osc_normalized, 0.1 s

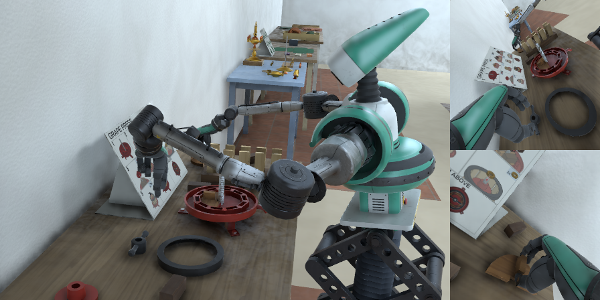R 742 -282 40, 14 4 -99, 95 26 14, 30, tips 15 22 125, 24 71 126, 6 64 124, -10 42 57, -22 41 52. L 468 442 213, 0 0 -100, -44 90 0, 33, tips 16 -23 124, 23 -71 125, 7 -70 126, -10 -41 66, -21 -39 60. Base. Camera -142 1408 697, 39 -86 -32, -91 -42 4

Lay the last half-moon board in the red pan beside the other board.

[-0.061, -0.028, 0.019, 0.000, -0.001, 0.119, 0.69, 0.000, 0.000, 0.000, 0.000, 0.000, 0.000, 0.000, 0.000, 0.000, 0.000, 0.000, 0.000, 0.000, 0.000, 0.000, 0.000, 0.000, 0.000, 0.000, 0.000, 0.000, 0.31, 0.000, 0.000, 0.000, 0.000, 0.000, 0.000, 0.000, 0.000, 0.000, 0.000, 0.000, 0.000, 0.000, 0.000, 0.000, 0.000, 0.000, 0.000]
